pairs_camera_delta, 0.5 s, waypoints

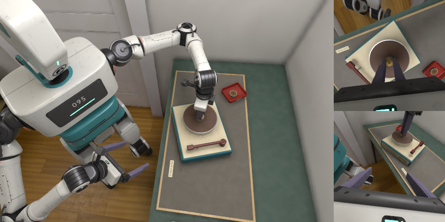R -134 179 828, 53 -10 84, 72 58 -38, 128. L 155 16 945, 5 50 86, 32 -83 46, 23. Base. Camera 963, -6 -50 -86

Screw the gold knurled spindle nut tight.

R: position x=+0 y=+0 z=+0 rotation rx=+0.1 ry=+0.2 rz=-0.2 | L: position x=+0 y=+0 z=+0 rotation rx=+0.4 ry=+2.7 rz=+5.0 grip=-23 | base forward=-1 left=+0 turn_left=+0.0
